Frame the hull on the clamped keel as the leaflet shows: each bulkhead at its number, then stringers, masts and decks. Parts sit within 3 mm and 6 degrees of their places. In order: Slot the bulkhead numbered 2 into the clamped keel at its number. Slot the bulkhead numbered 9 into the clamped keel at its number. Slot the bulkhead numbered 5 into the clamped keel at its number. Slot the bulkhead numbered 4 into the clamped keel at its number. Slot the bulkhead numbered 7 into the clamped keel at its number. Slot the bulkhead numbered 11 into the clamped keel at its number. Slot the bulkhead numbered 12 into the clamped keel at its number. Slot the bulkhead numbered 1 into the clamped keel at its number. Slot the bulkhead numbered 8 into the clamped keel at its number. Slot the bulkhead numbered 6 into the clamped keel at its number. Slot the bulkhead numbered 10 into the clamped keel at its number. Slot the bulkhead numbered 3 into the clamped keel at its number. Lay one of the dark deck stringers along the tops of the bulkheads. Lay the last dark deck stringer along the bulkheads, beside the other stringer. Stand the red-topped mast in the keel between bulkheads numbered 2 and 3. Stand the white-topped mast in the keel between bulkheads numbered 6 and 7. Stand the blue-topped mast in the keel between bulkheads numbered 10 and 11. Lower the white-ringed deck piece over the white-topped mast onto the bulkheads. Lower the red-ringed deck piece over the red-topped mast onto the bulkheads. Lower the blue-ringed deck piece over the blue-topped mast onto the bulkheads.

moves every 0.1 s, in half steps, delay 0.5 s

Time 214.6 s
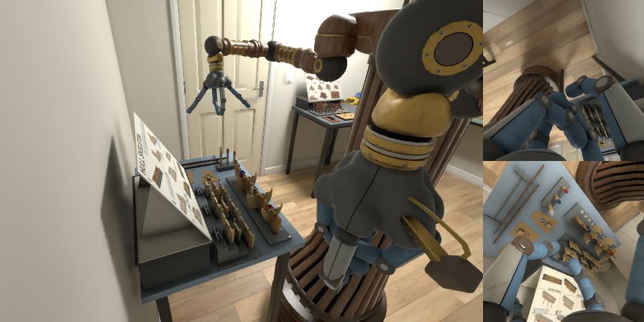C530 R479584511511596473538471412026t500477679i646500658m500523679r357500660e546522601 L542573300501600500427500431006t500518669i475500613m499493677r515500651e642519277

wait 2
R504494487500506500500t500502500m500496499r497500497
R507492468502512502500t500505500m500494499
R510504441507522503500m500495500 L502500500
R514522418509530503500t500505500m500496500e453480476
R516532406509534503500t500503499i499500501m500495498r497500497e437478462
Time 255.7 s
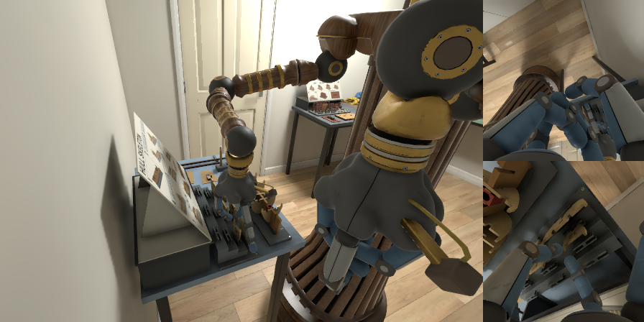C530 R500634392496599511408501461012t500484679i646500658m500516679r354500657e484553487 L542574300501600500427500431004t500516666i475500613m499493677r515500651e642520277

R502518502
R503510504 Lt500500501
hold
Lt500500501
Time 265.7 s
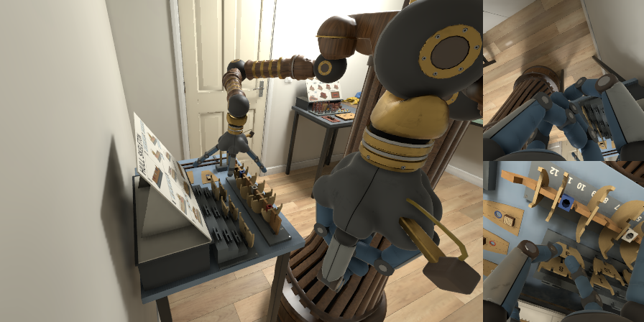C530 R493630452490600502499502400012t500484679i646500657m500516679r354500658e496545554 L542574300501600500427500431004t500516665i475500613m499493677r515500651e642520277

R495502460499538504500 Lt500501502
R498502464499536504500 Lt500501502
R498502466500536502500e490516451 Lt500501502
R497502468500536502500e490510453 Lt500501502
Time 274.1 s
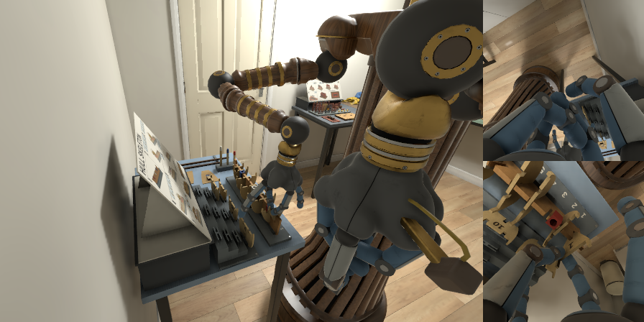C530 R533632398487599495539500408000t500490678i616500676m500509679r384500677e483549487 L542574300501600500427500431006t500518669i475500613m499493677r515500651e642520277

R500510502
R501510504
R501510504
R502510502
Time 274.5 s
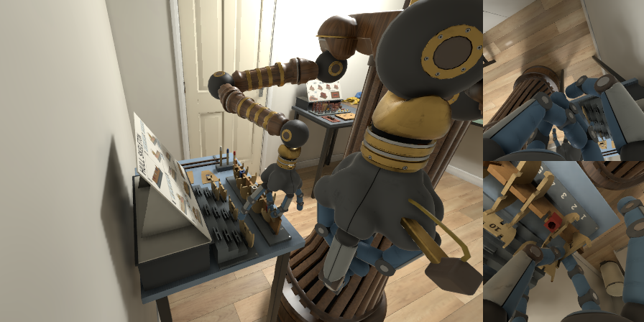C530 R533635398487599495539500408000t500490678i616500676m500509679r384500677e483550487 L542574300501600500427500431005t500518667i475500613m499493677r515500651e642520277

R502510502
R500510502
Lt500501501
hold
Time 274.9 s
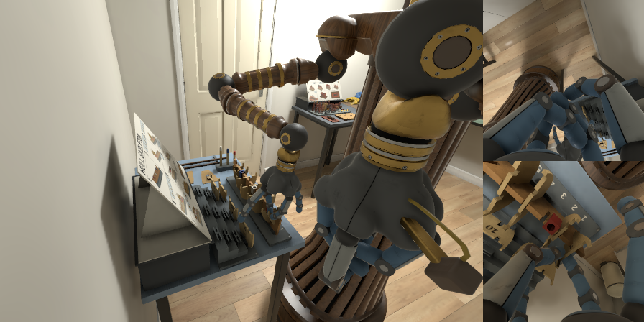C530 R533637399487599495539500408000t500490678i616500676m500509679r384500677e484551487 L542574300501600500427500431004t500516665i475500613m499493677r515500651e642520277

hold
Rt500509495m500489493 Lt500500501
Rt500501500m500499500 Lt500500501
R503500504t500499500m500501500 Lt500501502
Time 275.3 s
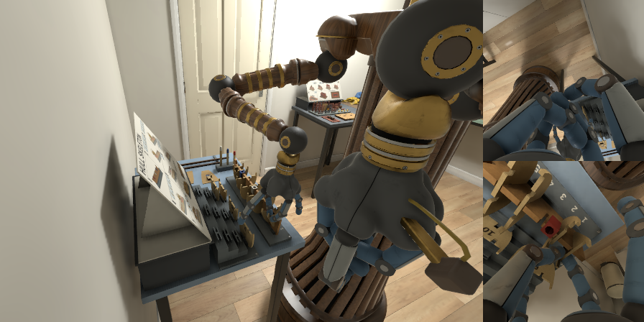C530 R533640398487599495539500408000t500490678i616500676m500509679r384500677e484552487 L542574300501600500427500431004t500516665i475500613m499493677r515500651e642520277

Rt500498500m500501500
Rt500498499m500502499 Lt500501502
Rt500498499m500502499 Lt500501502
Rt500496499m500504499 Lt500501502
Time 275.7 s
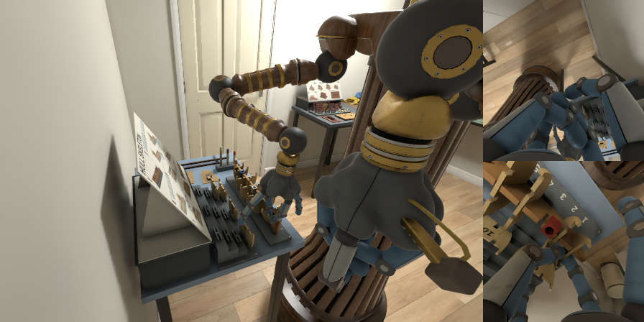C530 R533640398487599495539500408000t500490679i616500676m500510679r384500677e484552487 L542574300501600500427500431004t500517667i475500613m499493677r515500651e642520277

R500498502t500497500i505500498m500504500r495500497
Ri517500491r484500491 Lt500499498
Rt500500501i520500488r483500491 Lt500501499
Ri519500488r484500490 Lt500501499
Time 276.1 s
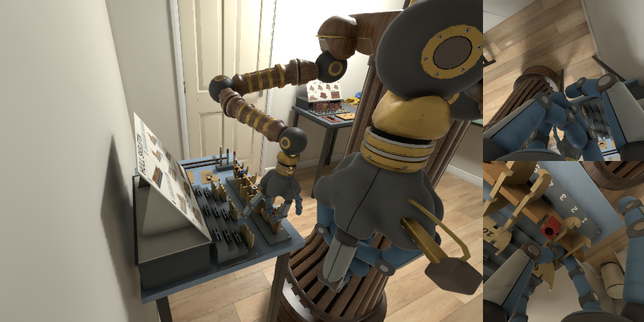C530 R533640398487599495539500408005t500487678i616500676m500512678r384500677e484553487 L542574300501600500427500431006t500518669i475500613m499493677r515500651e642520277

Ri512500491r487500491 Lt500500498
R500490502i509500493r489500492
R501472504500504500500i506500495r491500493 Lt500498498
R499462506500510500500r495500496 Lt500498497
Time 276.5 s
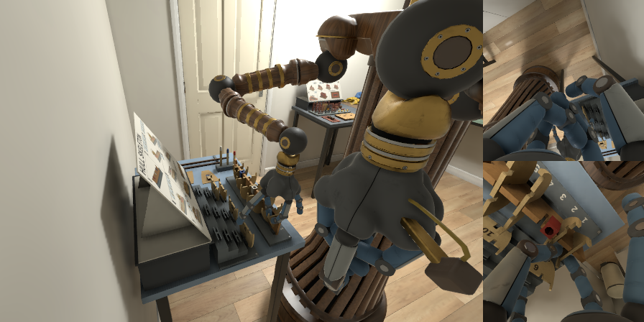C530 R533640398487599495539500408011t500484678i629500670m500515678r372500670e484552487 L542574300501600500427500431006t500518669i475500613m499493677r515500651e642520277

R493466509500522500500i503500498r498500498e497488505 Lt500498498
R490476512500532500500r497500497e497496509
R486486513500536500500e500506510
R484490515500536498500r497500497e500508514
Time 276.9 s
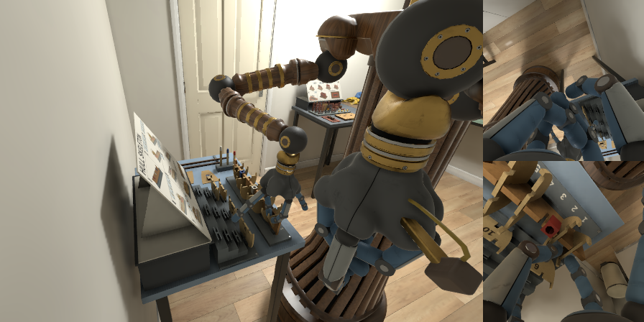C530 R533637398488599495538500408011t500485679i643500660m500515678r356500660e484551487 L542574300501600500427500431006t500518667i475500613m499493677r515500651e642520277

R479492520500536498500
R474492527500536500500
R467494532500536500500 Lt500501501
R460496539500536500500
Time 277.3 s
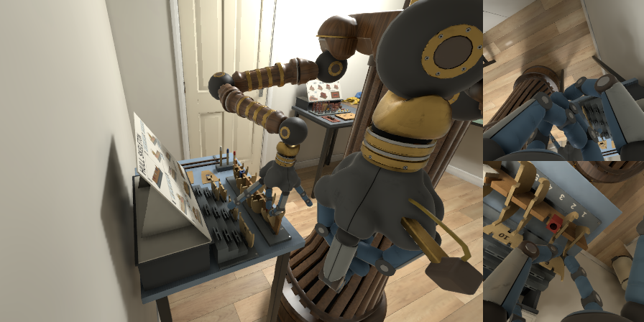C530 R531632400487599497518500402011t500485679i646500657m500515678r357500660e483550489 L542574300501600500427500431004t500516665i475500613m499493677r515500651e642520277

R453496545500536500500
R448496550500536500500e501498563 Lt500500501
R442498553500536500500e503496566 Lt500500501
R440500555500536500500e507500566 Lt500501502
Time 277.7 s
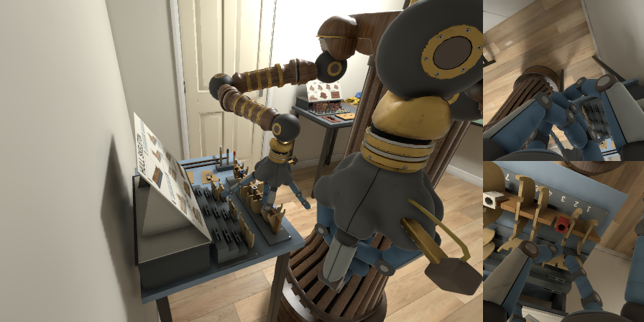C530 R525630406488599501490500401011t500485679i646500658m500515678r357500660e483552496 L542574300501600500427500431004t500516665i475500613m499493677r515500651e642520277

R441500557500536500500e509502567
R441500557500536500500e511502565 Lt500501502
R440498555500536500500 Lt500501502
R438498555500538500500 Lt500501502
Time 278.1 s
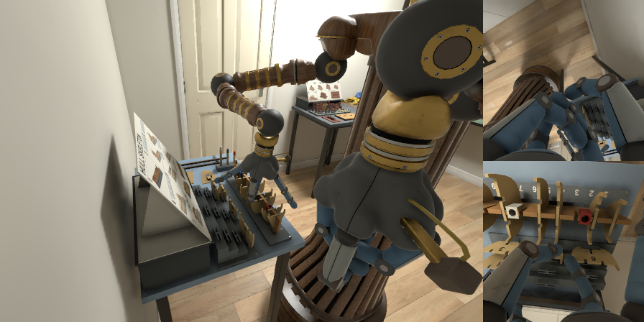C530 R513630416489599504463499407011t500485679i646500658m500515678r357500660e484553510 L542574300501600500427500431004t500517667i475500613m499493677r515500651e642520277

R438498555500538500500
R441498557500536500500e515496554 Lt500499498
R441500557500536500500 Lt500500499
R440500555500534500500 Lt500500499
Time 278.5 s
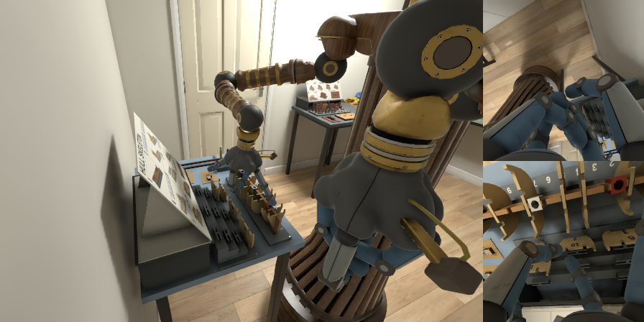C530 R500630428491599506439499421011t500485679i646500658m500515678r357500660e487553526 L542574300501600500427500431006t500518669i475500613m499493677r515500651e642520277

R442500553500534500500 Lt500500498
R453506545500528500500
R472518527500516500500 Lt500499498
R488522512500508502500 Lt500498498
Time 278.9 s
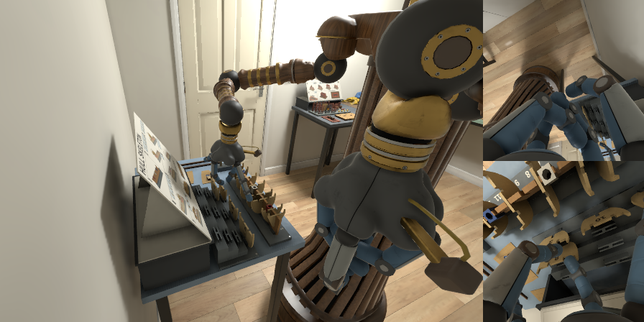C530 R487630440494599508419500442011t500485679i646500658m500515678r357500660e491554539 L542574300501600500427500431006t500518669i475500613m499493677r515500651e642520277

R497512505
hold
hold
hold
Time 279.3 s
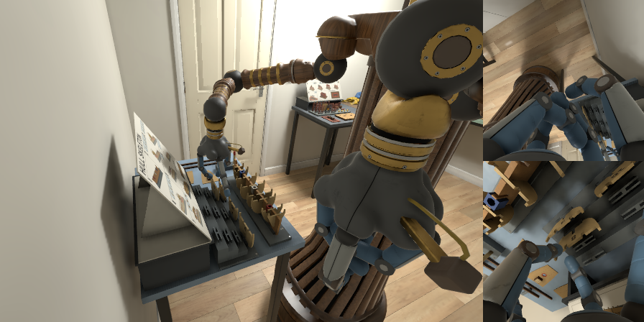C530 R476632449496600509409500459011t500485679i646500658m500515678r357500660e494556546 L542574300501600500427500431005t500517667i475500613m499493677r515500651e642520277

R502510502e497498492
R502520502
R502522502502500500500 Lt500501501
R502518502
R502510502
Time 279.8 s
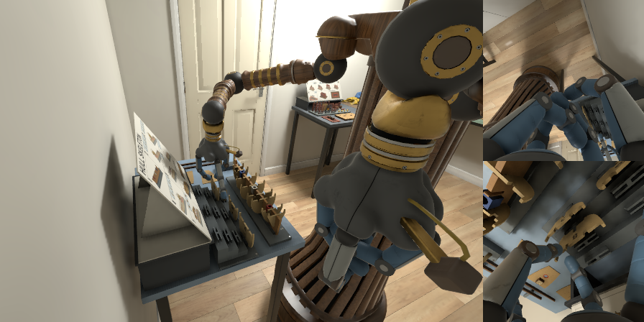C530 R476634450496599509408500461011t500485679i646500658m500515678r357500660e495557546 L542574300501600500427500431003t500516665i475500613m499493677r515500651e642520277

Lt500501501
R502500502
Lt500501502
Rt500503500m500498500r497500497
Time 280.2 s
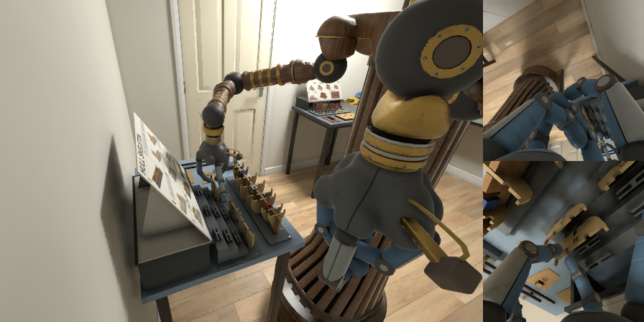C530 R476638449496599510408500460011t500485679i646500658m500515678r357500660e495558545 L542574300501600500427500431004t500516666i475500613m499493677r515500651e642520277

Rt500505500m500496500 Lt500501502
Lt500501502
Rt500505500m500495500r497500497 Lt500501502
Rt500505500m500495500 Lt500500501
Rt500501499m500499499 Lt500499498
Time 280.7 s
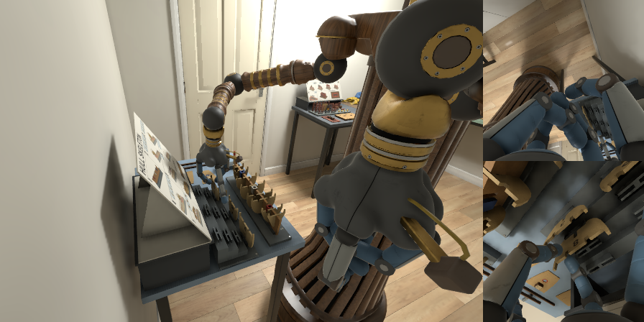C530 R476639449496599510408500460011t500485679i646500658m500515678r357500660e495558545 L542574300501600500427500431005t500517668i475500613m499493677r515500651e642520277

Rt500505496i498500501m500490494r498500498 Lt500500499
Rt500511492i495500505m500482488r502500501 Lt500500499
R500496502t500514490i492500506m500478485r506500504 Lt500500498
R502478502500498500500t500514491i492500506r507500505
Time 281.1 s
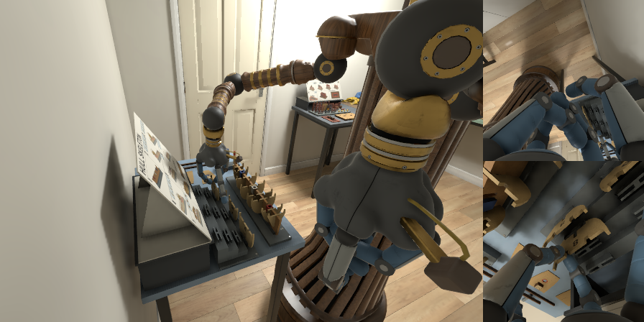C530 R476639449496599510408500460002t500490679i646500658m500512679r358500661e495558545 L542574300501600500427500431007t500519670i475500613m499493677r515500651e642520277

R502460502500494500500i492500506r505500503 Lt500499498
R505452503500482500500i492500506m500480487r501500501 Lt500498498
R507450503500472500500i492500505r499500499 Lt500498498
R509456503500466498500i492500505e493462505
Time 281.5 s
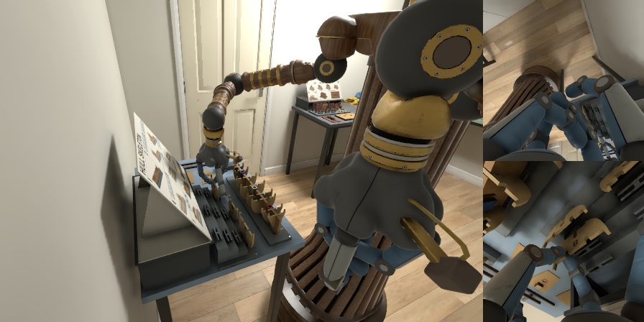C530 R476639449496599510408500460000t500491678i642500661m500510678r362500664e495558545 L542574300501600500427500431006t500518669i475500613m499493677r515500651e642520277

R511462502500464498500i492500505r499500499
R513468502500464500500i492500505r503500502
R514472502500464500500i491500505r506500503
R520478501500464498500
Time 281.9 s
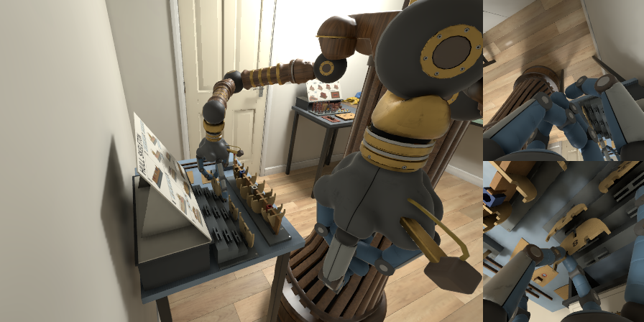C530 R477630449495599510412500452000t500491678i633500668m500510678r372500672e494553546 L542574300501600500427500431005t500517666i475500613m499493677r515500651e642520277

R523482502500464500500 Lt500501501
R527486504500464500500i497500501r504500502e501484506
R529490503500464498500t500513492r505500502e501486506 Lt500501501
R531496503500464498500e501490506 Lt500500501
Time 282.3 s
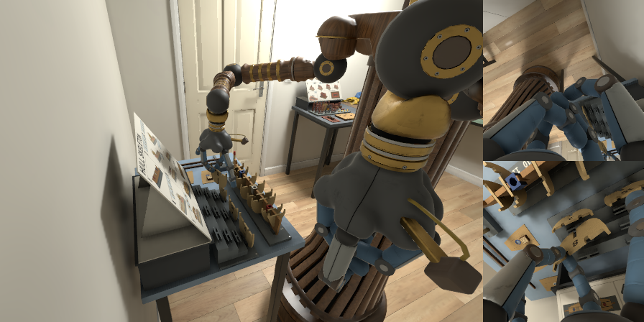C530 R479623449492599508429500430000t500491678i623500674m500510678r372500671e493546548 L542574300501600500427501431003t500516665i475500613m499493677r515500651e642520277

R535498502500464500500i499500500r504500502e501494504 Lt500500501
R535498502498464500500e503494506 Lt500501502
R535498502498464498500e503492506
R535498502500464498500 Lt500501502
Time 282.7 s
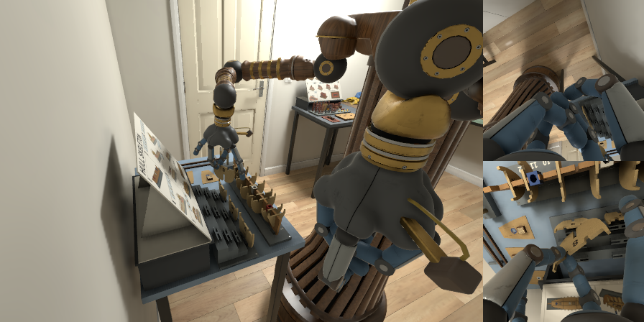C530 R484619449491599506451500413000t500491678i617500677m500510678r378500674e494543550 L542574300501600500427500431004t500516666i475500613m499493677r515500651e642520277

R537500502500466500500 Lt500501502
R537500502500466500500 Lt500501502
R535498502500464498500
R535498502500464498500 Lt500499498
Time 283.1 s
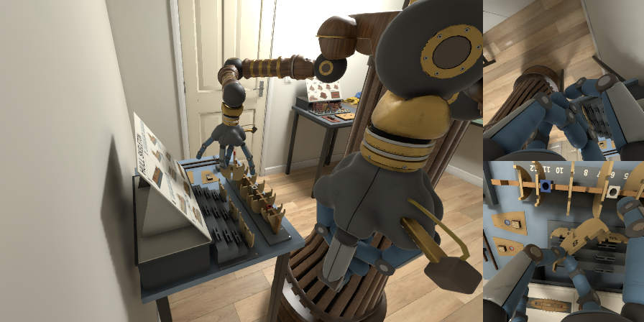C530 R491619449490599502477500403000t500491678i615500677m500510678r383500677e494541552 L542574300501600500427501431005t500517667i475500613m499493677r515500651e642520277

R535500502500464498500 Lt500500499
R535500502500466500500 Lt500500499
R533500503500468500500e498488500 Lt500500498
R523508502500476500500
